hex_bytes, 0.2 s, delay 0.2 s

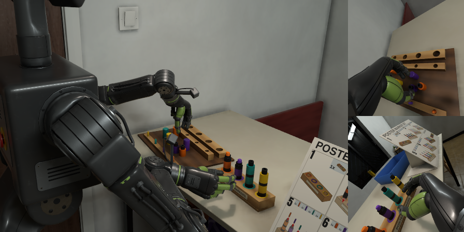R 163 559 963, 75 27 60, 62 0 -78, 33, tips 15 23 124, 23 71 125, 6 71 125, -10 40 66, -21 39 60. L 38 523 1249, 0 100 0, -48 0 -88, 36, tips 15 -21 125, 24 -72 126, 6 -72 125, -10 -40 66, -21 -39 60. Base. Camera 1405, 1 36 93, 100 -2 0

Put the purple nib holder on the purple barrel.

8017FB800800800800A7D8008008008008008008008008008008008008008008007897BB90480180166D9EB800800800800800800800800800800800800800800800800800800
